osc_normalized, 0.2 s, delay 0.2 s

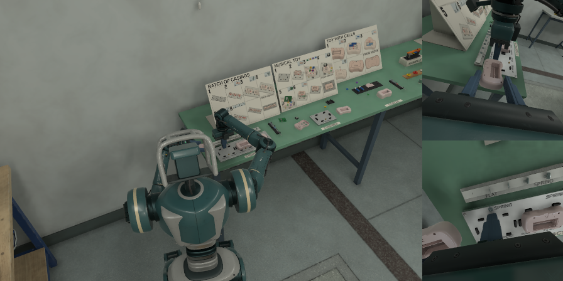R 546 -237 847, -7 -2 -100, 22 -98 0, 0. L 521 -105 897, 22 -86 -47, -97 -25 0, 49. Base. Camera -866 30 2242, 72 -10 -68, -19 -98 -6

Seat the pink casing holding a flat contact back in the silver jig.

[0.010, 0.002, -0.012, 0.000, 0.000, 0.000, 1.00, 0.000, 0.000, 0.000, 0.000, 0.000, 0.000, 0.21, 0.000, 0.000, 0.000]
